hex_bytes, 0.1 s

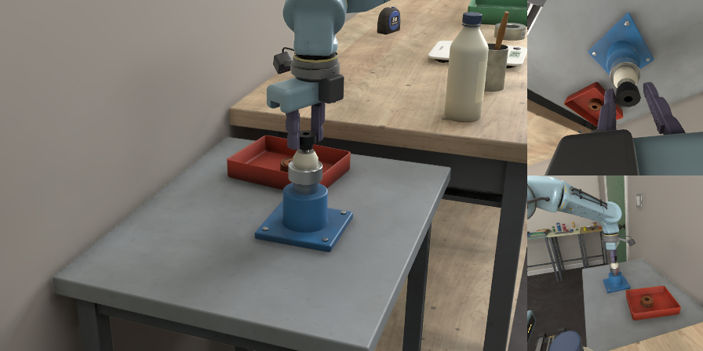R 70 401 1059, 0 100 1, -75 1 -67, 37. Camera 555, 0 41 91, 100 1 0

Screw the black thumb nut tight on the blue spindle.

7F48027FE8007FC76A7DF
